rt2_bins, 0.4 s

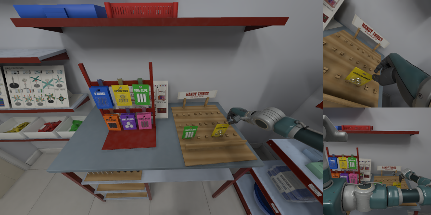R 516 -484 163, 23 -4 -97, 96 -14 23, 0, tips 15 37 124, 16 57 126, 6 44 75, -10 40 66, -22 39 59. Base. Camera 137 -20 626, 77 -12 -62, -16 -99 0

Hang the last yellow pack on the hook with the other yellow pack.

0 129 129 115 130 130 128 251 128 126 128 127 130 128 128 128 128 128 128 128 128 128 128 128 128 128
